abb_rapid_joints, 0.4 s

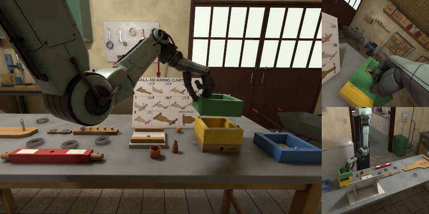R joints 33 15 107 -42 -91 45, 468 -417 213, -4 -22 -97, -2 -97 22, 16, tips 19 40 150, 29 75 150, 5 74 149, -13 48 79. Torso joints 772. Camera -97 -208 325, 96 -9 -26, -9 -100 1
MoveAbsJ [32.9,14.9,106.7,-41.8,-90.9,45.3], vmax, fine, tool0;
g_MoveTo 15.8;
Set_thumb [18.6,40.1,150.4];
Set_index [29.1,75.4,149.6];
Set_middle [4.9,74.5,148.7];
Set_ring [-13.2,48.4,79.4];
Set_torso [772.2];

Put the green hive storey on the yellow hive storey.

MoveAbsJ [34.5,13.7,101.5,-42.1,-84.7,49.1], vmax, fine, tool0;
g_MoveTo 0.6;
Set_thumb [20.6,62.7,143.6];
Set_index [28.1,64.1,145.9];
Set_middle [5.2,63.9,143.7];
Set_ring [-13.2,48.4,79.3];
